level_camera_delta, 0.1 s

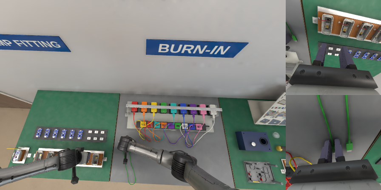R -104 929 -6, -1 100 0, -99 0 -16, 11. L -338 789 -70, 0 100 0, -100 0 5, 38. Base. Head 0 69. Camera 942, 0 93 36, 100 0 0

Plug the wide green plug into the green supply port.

R501491497500500500489 L514504504501498500500 B500500500
